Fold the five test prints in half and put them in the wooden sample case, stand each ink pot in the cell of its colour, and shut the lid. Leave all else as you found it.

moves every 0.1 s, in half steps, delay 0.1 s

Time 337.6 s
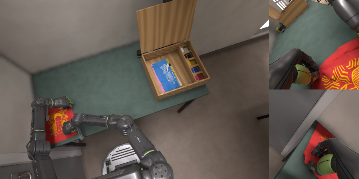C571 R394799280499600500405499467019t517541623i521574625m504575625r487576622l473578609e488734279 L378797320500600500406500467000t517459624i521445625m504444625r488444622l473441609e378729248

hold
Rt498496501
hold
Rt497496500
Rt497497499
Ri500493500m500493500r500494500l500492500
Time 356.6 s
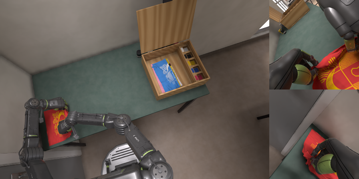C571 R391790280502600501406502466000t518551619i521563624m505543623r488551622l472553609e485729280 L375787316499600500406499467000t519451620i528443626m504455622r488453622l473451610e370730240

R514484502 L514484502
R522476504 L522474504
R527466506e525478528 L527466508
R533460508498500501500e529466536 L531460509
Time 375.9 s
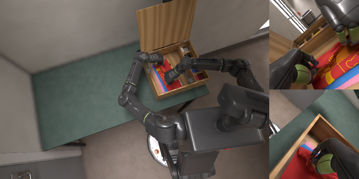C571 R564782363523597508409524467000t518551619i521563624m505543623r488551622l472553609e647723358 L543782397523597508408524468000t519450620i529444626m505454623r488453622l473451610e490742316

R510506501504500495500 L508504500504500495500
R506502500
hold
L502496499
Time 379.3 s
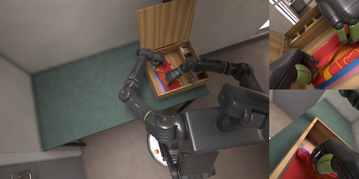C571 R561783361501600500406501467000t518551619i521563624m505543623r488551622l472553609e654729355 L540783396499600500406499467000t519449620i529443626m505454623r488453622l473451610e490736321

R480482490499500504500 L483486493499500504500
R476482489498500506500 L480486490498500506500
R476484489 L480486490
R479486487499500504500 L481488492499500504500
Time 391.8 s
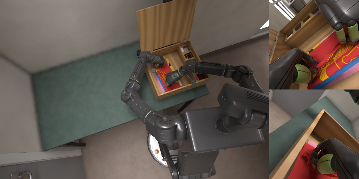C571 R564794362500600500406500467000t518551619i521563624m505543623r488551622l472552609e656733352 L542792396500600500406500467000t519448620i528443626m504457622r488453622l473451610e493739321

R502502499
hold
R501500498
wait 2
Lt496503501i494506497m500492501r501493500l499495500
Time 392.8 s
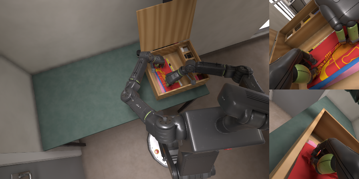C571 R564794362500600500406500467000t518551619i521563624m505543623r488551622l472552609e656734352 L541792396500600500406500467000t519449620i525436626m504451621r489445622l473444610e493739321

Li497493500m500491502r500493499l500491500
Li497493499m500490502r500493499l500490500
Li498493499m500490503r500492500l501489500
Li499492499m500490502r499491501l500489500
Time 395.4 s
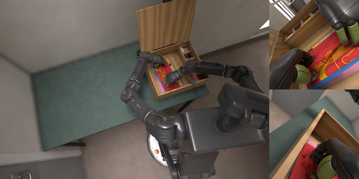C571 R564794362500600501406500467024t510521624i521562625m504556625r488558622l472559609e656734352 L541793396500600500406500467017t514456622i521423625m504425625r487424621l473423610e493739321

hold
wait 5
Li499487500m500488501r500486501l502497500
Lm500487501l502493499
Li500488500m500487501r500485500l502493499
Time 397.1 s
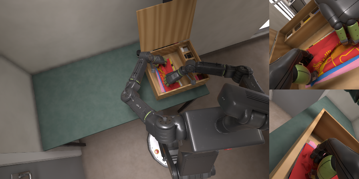C571 R564794362500600501406500467024t511521624i521562625m504556625r488558622l472559609e656734352 L541793396500600501406500467036t513456622i521405625m504406625r487404622l473408608e493739321

Ll500498499
Ll500497499
hold
Rt499495500 Ll500499500
Rt498486500 Ll499498499
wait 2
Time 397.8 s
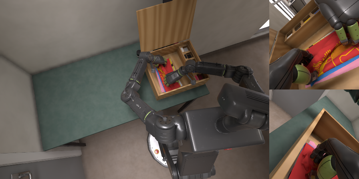C571 R564794362500600501406500467027t510517624i521562625m504556625r488558622l472559609e656734352 L541793396500600501406500467036t513456622i521405625m504406625r487404622l473404607e493739321

hold
hold
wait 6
R502494499 L502494499
R502488499 L502488499
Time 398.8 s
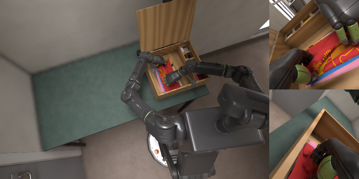C571 R564794362500600501406500467037t508507624i521562625m504556625r488558622l472559609e656734352 L541793396500600501406500467036t513456622i521405625m504406625r487404622l473406607e493739321

R502482499 L501480498
R501476498 L501474498499500502500
R501470498499500498500 L501468498
R501468496 L501468496
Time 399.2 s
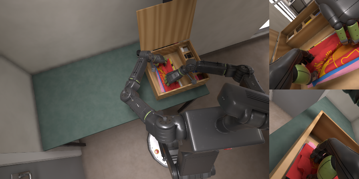C571 R564791362500600501406500467038t508507624i521562625m504557625r488558622l472559609e656732353 L541790397500600500406500467037t513456622i521405625m504404625r487404622l473405607e492738321

R501476498 L501478498
hold
hold
R502498499 L502496499
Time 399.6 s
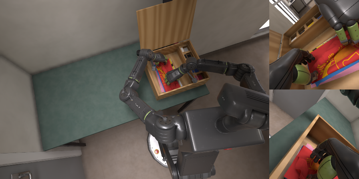C571 R564786362501600500406501467038t508507624i521562625m504557625r488558622l472559609e656730354 L541785396499600500406499466037t513456623i521405625m504404625r487404622l473405607e491737321

R502494499 L502492499
R502488499 L504488499
R502482499 L506482500
R504476499 L508476500
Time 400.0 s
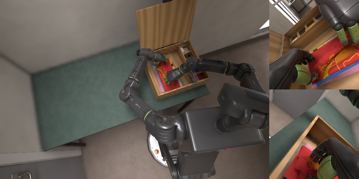C571 R564784362501600500406501467038t508507624i521562625m504557625r488558622l472559609e657729354 L542783397499600500406499467037t513456623i521405625m504404625r487404622l473405607e491736322

R504472499 L508472500
R504470499 L510468501l500498499
R505468497 L510466501
R507468498 L510466501
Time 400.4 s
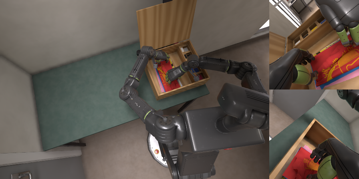C571 R565778363501600500406501467038t508507624i521562625m504557625r488558622l472559609e658727355 L544777397499600500406499466037t513456623i521405625m504404625r487404622l473405607e491734323

R506472500 L510470501
R504474499 L508474500
R502480499 L506480500
R502486499 L504486499
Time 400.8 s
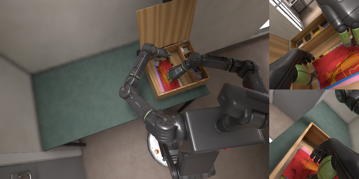C571 R565773363501600500406501467038t508507624i521562625m504557625r488558622l472559609e659724356 L545772398499600500406499467037t513456623i521405625m504404625r487404622l473405607e491732325

L502492499
hold
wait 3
L501502498t502525502i500513500m500512500r500512500l500512502
L501506498
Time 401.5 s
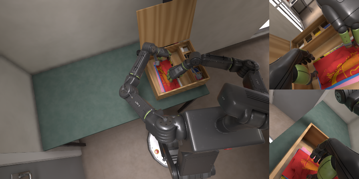C571 R565772363501600500406501467038t508507624i521562625m504557625r488558622l472559609e659724356 L545771398499600500406499467037t513456623i521405625m504404625r487404622l473405607e491732325

L500512500t501521501i500512500m500512500r500512500
L500516500i500511500m500512500r500512500l499505500
L498520499501502498500t500498499i500501500m500499500r500504500l499501500
L498522501t501485497i500504499m500500499r500502500l500501500
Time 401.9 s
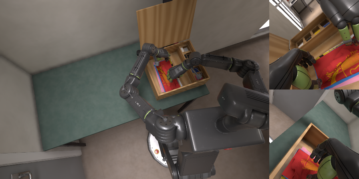C571 R565772363501600500406501467038t508507624i521562625m504557625r488558622l472559609e659724356 L545774398499600500406499467045t515480624i521422625m504421625r487421622l472418609e492733325

L499524502500500500500t500499500i500502500m500501500r500503500l500505500
L500524500t501490498i500510499m500508499l500505500
L500524500t499509502i500503501m500504501
L500524500500500500500t500506501i500499500m500501500
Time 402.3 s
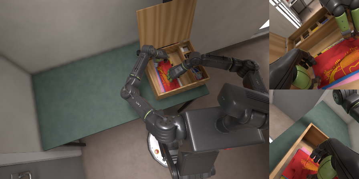C571 R565772363501600500406501467038t508507624i521562625m504557625r488558622l472559609e659724356 L545780399500600500406500467036t515473623i521425625m504422625r487424622l472422609e493735324

L499524498t499509501i500498500m500502500
L499524498t500504500
L501520498i500501500m500502500
L502518499
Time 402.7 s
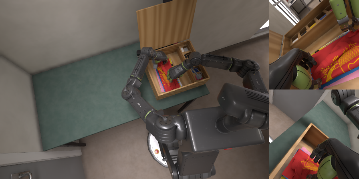C571 R565772363501600500406501467038t508507624i521562625m504557625r488558622l472559609e659724356 L544786399500600500406500467040t515480624i521426625m504425625r487425622l472423609e495737324

L502512499
L501508498
hold
hold
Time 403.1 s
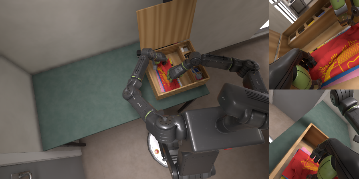C571 R565772363501600500406501467038t508507624i521562625m504557625r488558622l472559609e659724356 L544789399500600500406500467040t515480624i521426625m504425625r487425622l472423609e496738324

hold
hold
L501498498
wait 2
Lt500496500i500504500m500505500r500505500l500506500
hold
Lt500496500i500504500r500505500l500506500
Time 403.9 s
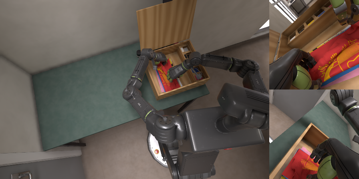C571 R565772363501600500406501467038t508507624i521562625m504557625r488558622l472559609e659724356 L544789399500600500406500467037t515479624i521428625m504428625r487427622l472426609e496738324

Lt500496500i500504500m500505500r500505500l500505500
Li500504500r500505500l500505500
Lt500496500i500504500m500505500r500505500l501505500
Lt500496500i500504500m500505500r500505500l501505500
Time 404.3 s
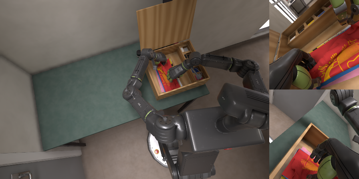C571 R565772363501600500406501467038t508507624i521562625m504557625r488558622l472559609e659724356 L544789399500600500406500467028t515475624i521432625m504433625r487433622l472432609e496738324

Lt500496500i500504500m500505500r500505500l500505500
Lt500496500i500504500m500505500r500505500l500505500
Lt500496500i500504500m500505500r500506500l500505500
Lt500496500i500504500m500505500r500506500l500505500
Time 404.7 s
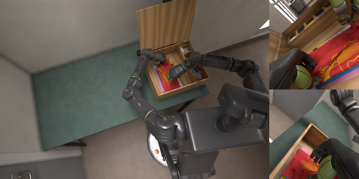C571 R565772363501600500406501467038t508507624i521562625m504557625r488558622l472559609e659724356 L544789399500600500406500467017t515470624i521437625m504439625r487439622l472439609e496738324

Lt500496500i500505500m500505500r500506500l500505500
Lt500496500i500505500m500505500r500506500l500505500
Lt500496500i500505500m500505500r500506500l500505500
Lt500496500i500505500m500505500r500506500l500505500
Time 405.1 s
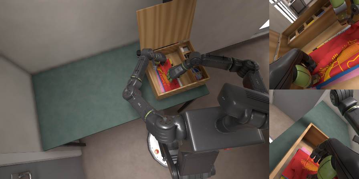C571 R565772363501600500406501467038t508507624i521562625m504557625r488558622l472559609e659724356 L544789399500600500406500467007t515465624i521443625m504445625r487447622l472445609e496738324

Lt500495500i500505500m500505500r500505500l500505500
Lt500495500i500505500m500505500
Lt500495500i500506499m500505500
Lt500493499i500507498
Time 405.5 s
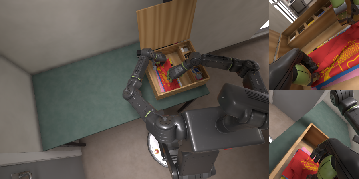C571 R565772363501600500406501467038t508507624i521562625m504557625r488558622l472559609e659724356 L544789399500600500406500467000t515462625i521447626m504450626r487452622l472450609e496738324

Lt500493499i500503499m500502499
Lt501482494i499510497m500505497
Lt503470487i498517493m501509495
Lt505462480i497522490m501512493
Lt505462480i498523489
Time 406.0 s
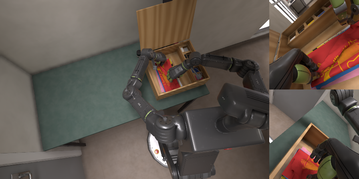C571 R565772363501600500406501467038t508507624i521562625m504557625r488558622l472559609e659724356 L544789399500600500406500467000t515461625i519447626m504451626r487453622l472451609e496738324

hold
hold
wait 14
L501494498501500498500
L501490498501500496500
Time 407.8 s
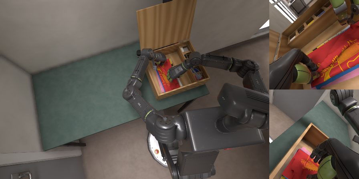C571 R565772363501600500406501467038t508507624i521562625m504557625r488558622l472559609e659724356 L544789399500600500406500467000t517460625i522448626m508450627r487453622l472451609e496738324

L501486498502500494500
L501484498504500493500
L502482499505500489500
L502482499506498487500
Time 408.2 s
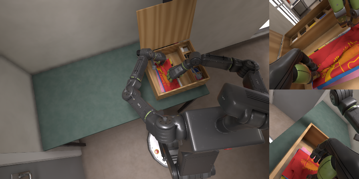C571 R565772363501600500406501467038t508507624i521562625m504557625r488558622l472559609e659724356 L544786399505600502406506467000t517460625i522448626m508450627r487453622l472451609e494739322

L502482499504498487500
L502484499504500487500
L502486501505500485500
L504488501507500485500
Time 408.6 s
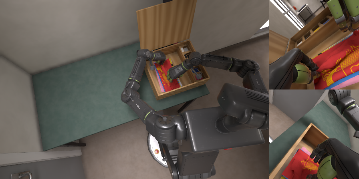C571 R565772363501600500406501467038t508507624i521562625m504557625r488558622l472559609e659724356 L545783400516599506407517467000t517460625i522448626m508450627r487453622l472451609e493740320

L504490499506500487500
L506490500504500487500
L506490500504500487500
L506494500503500489500
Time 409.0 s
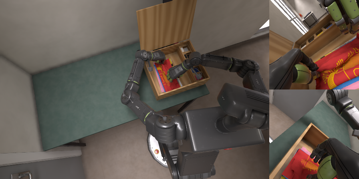C571 R565772363501600500406501467038t508507624i521562625m504557625r488558622l472559609e659724356 L546781400526596509409528468000t517460625i522448626m508450627r487453622l472451609e493742318

L504496499503500490500
L504496499504500495500
hold
hold
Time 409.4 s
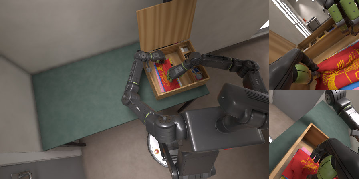C571 R565772363501600500406501467038t508507624i521562625m504557625r488558622l472559609e659724356 L547781401532594511411533469000t517460625i522448626m508450627r487453622l472451609e494743318

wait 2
L502498499501500498500
L506498502
L510500503501500496500
L513502506502500494500
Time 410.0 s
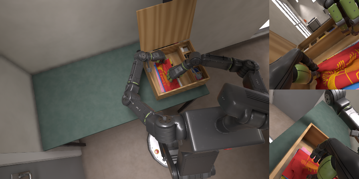C571 R565772363501600500406501467038t508507624i521562625m504557625r488558622l472559609e659724356 L548781401532594512411534469000t517460625i522448626m508450627r487453622l472451609e494744318

L515504507502500492500
L515506507502500492500
L513508506502498494500
L513508506502498494500
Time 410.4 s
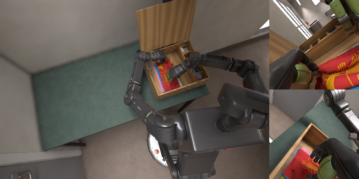C571 R565772363501600500406501467038t508507624i521562625m504557625r488558622l472559609e659724356 L551782403538592513414540469000t517460625i522448626m508450627r487453622l472451609e498745319

L513508506
L511512505
L509512505501500502500
L505510504498500506500
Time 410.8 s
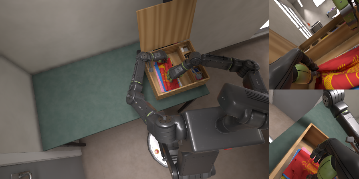C571 R565772363501600500406501467038t508507624i521562625m504557625r488558622l472559609e659724356 L553785405540591514415542469000t517460625i522448626m508450627r487453622l472451609e501746320

L501508502497500511500e502486515
L500506500495500515500e497482516
L498504499496500513500
L497502497497500511500
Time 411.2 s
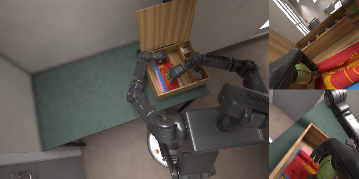C571 R565772363501600500406501467038t508507624i521562625m504557625r488558622l472559609e659724356 L553787406532594511411534468000t517460625i522448626m508450627r487453622l472451609e501743323

L497502497497500510500
L497500497498500508500
hold
hold
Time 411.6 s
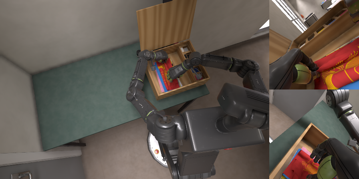C571 R565772363501600500406501467038t508507624i521562625m504557625r488558622l472559609e659724356 L552788405525596509409527468000t517460625i522448626m508450627r487453622l472451609e500742323

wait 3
L501498498499500502500
L499498496499500504500
L499498496498500506500
L497498495498500508500
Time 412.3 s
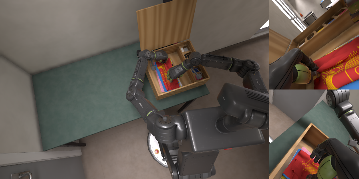C571 R565772363501600500406501467038t508507624i521562625m504557625r488558622l472559609e659724356 L551789405524597508409526467000t517460625i522448626m508450627r487453622l472451609e500742323

L497498495497502511500
L497498495496502513500
L499498496497500511500
L499500496497500511500
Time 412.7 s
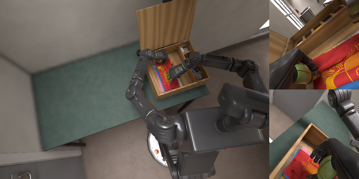C571 R565772363501600500406501467038t508507624i521562625m504557625r488558622l472559609e659724356 L550789404516599506407516467000t517460625i522448626m508450627r487453622l472451609e500740325

L499500496496500513500
L499500496496500513500
L501500496497500511500
L501498496495500509500
